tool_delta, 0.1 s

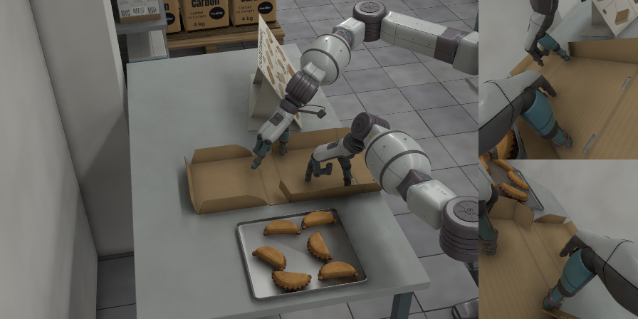R 41 1157 1557, -18 98 6, -75 -10 -66, 73, tips 22 -7 154, 22 117 156, 9 54 93. L 222 1175 1455, 0 100 0, 96 0 -30, 71, tips 20 5 153, 21 -120 155, 9 -54 81. Base. Camera 1195, -3 60 80, 100 5 0

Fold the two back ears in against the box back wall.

R499501502500500500501t500499500i500505498m500500500 L499501512499500500485t501494501i501507501m500499498 B500500500
